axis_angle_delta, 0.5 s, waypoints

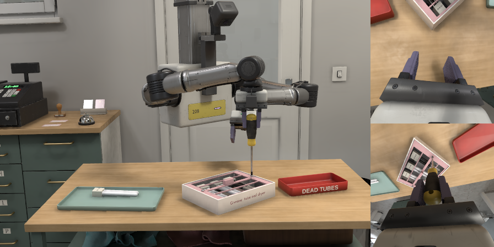R 653 -245 222, 0 0 -100, 67 74 0, 31. L 483 -138 126, 41 -50 -76, -77 -64 1, 56. Base. Camera 1667 -1161 496, -82 54 -19, 55 83 -3

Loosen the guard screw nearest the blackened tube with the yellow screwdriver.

right position: 0.1 0.2 -0.3; rotation: 0.01 0.00 1.00 60.0; gripper: 2.1
left position: 0.0 0.0 0.0
base: 0.0 0.0 0.0
